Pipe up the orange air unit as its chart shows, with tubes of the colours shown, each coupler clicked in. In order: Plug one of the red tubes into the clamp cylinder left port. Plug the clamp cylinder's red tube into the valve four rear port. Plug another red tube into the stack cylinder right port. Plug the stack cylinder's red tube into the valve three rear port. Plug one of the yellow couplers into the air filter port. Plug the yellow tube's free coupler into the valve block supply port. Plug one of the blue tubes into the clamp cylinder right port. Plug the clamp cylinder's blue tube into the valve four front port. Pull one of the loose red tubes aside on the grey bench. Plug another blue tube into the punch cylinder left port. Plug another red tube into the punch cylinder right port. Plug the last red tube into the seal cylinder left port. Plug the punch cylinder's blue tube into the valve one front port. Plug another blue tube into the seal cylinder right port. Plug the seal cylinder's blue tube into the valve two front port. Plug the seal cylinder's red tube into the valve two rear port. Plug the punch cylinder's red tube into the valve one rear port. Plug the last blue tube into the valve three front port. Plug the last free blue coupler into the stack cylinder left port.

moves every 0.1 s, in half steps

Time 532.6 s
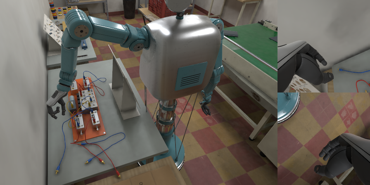C542 R649803516545570445484567572025t515527624i521567625m504567626e625683508 L392688410513596476572508569014t515473625i516433625m507456574e434577433

R500540500e500540500 L500540502e476530552
R500534500e500534500 L500534500e482528542
R500520500e500520498 L500518498e488516532
R500506500 Le492504518
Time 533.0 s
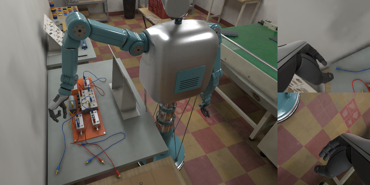C542 R649809516545570445484567572025t515527624i521567625m504567626e625689508 L392694410513596476572508569014t515473625i516433625m507456574e430582442

L500500500
hold
hold
hold
L492512480506498502500
